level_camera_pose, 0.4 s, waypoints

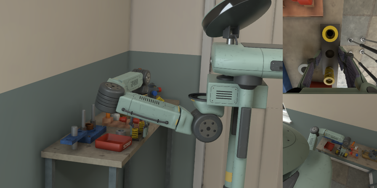R 11 580 2009, 0 100 0, 97 0 -26, 47. Base. Camera 600, 1 20 98, 100 -4 0
R503645752500600500597500474047 B500500500

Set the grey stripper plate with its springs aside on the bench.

R503645752500600500597500474060
